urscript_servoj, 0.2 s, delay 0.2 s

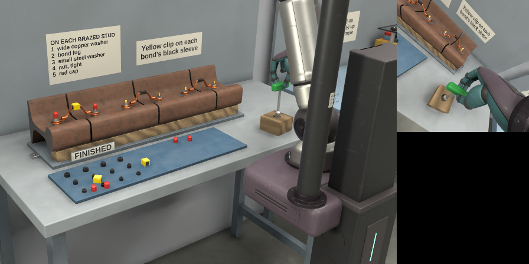R joints 4 24 -55 105 64 59 -96, 435 -265 970, 0 0 -100, 99 13 0, 14, tips 16 33 125, 23 62 125, 6 62 125, -10 43 56, -22 42 51. Torso joints 606. Base. Camera -711 1003 1539, 71 -57 -41, -61 -79 4
servoj([0.0674, 0.4153, -0.9530, 1.8384, 1.1235, 1.0212, -1.6719])
rq_move(217)
set_thumb([0.016, 0.033, 0.125])
set_index([0.023, 0.062, 0.125])
set_middle([0.006, 0.062, 0.125])
set_ring([-0.010, 0.043, 0.056])
set_little([-0.022, 0.042, 0.051])
set_torso([0.606])
set_base([0.000, 0.000, 0.0000])

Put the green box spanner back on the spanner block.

servoj([0.1073, 0.4570, -0.9101, 1.8725, 1.1899, 0.9913, -1.7503])
rq_move(254)
set_thumb([0.018, 0.056, 0.116])
set_index([0.022, 0.050, 0.121])
set_middle([0.005, 0.051, 0.120])
set_ring([-0.011, 0.044, 0.055])
set_little([-0.021, 0.041, 0.052])
